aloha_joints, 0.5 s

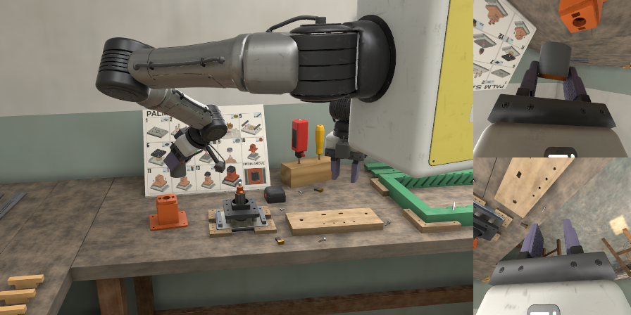R joints 79 17 -106 124 71 -80 156, 320 -6 179, 0 0 -100, -73 -68 0, 37. L joints 88 49 -119 101 34 -73 -64, 587 372 181, 54 47 -70, -66 75 0, 45. Torso joints 486. Base. Camera -525 550 564, 90 -29 -32, -31 -95 -2
[1.535, 0.854, -2.084, 1.755, 0.596, -1.273, -1.118, 0.48, 1.382, 0.305, -1.847, 2.157, 1.235, -1.395, 2.730, 0.39, 0.486, 0.000, 0.000, 0.000]

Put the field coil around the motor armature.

[1.478, 0.660, -2.013, 1.999, 0.666, -1.685, -0.817, 0.37, 1.383, 0.304, -1.846, 2.158, 1.236, -1.395, 2.730, 0.39, 0.485, 0.000, 0.000, 0.000]
